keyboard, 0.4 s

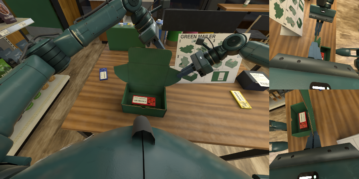R 217 335 374, -67 74 6, 13 3 99, 2. L 122 231 404, 65 75 -10, -14 -1 -99, 0. Base. Head 3 50. Camera 515, 0 77 64, 100 0 0

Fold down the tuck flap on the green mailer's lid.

R> x2 L> a6 f21 s47 i1 j6
